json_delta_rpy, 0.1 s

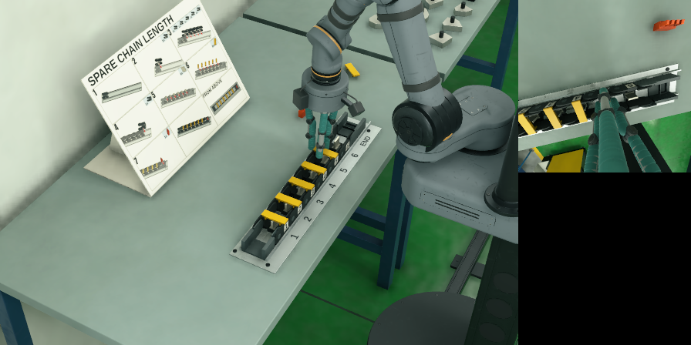R 382 72 46, 3 -1 -100, 50 -86 2, 21. Base. Camera -218 1397 1272, 37 -65 -67, -87 -49 0

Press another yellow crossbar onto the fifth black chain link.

{"arm": {"position": {"x": 0.0, "y": 0.0, "z": 2.9}, "grip": 0.10}}
